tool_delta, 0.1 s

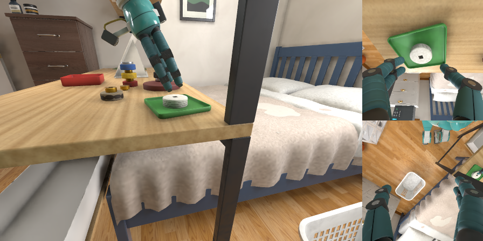R 270 -257 20, 0 100 0, -83 0 56, 126, tips 0 -75 146, 12 74 147, -12 74 147. L -25 42 341, 41 91 5, -15 1 99, 72, tips 0 45 146, 12 -45 147, -12 -44 147. Base. Head 34 23. Camera 107, 0 39 92, 100 0 0

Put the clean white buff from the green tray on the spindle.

R500500500 L506498521500500501501t500500500i500500500m500500500 B500500500 E499500
